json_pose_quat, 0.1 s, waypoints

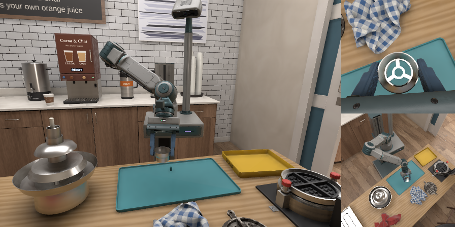R 593 -35 968, 54 -7 -84, -14 -99 0, 57. Camera 1165 -52 1254, -97 7 -25, 7 100 1
{"arm": {"position": [0.593, -0.035, 0.968], "rotation": [0.020, 0.956, -0.065, 0.284], "gripper": 0.057}}

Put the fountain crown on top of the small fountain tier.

{"arm": {"position": [0.594, -0.082, 1.000], "rotation": [0.026, 0.955, -0.086, 0.284], "gripper": 0.047}}
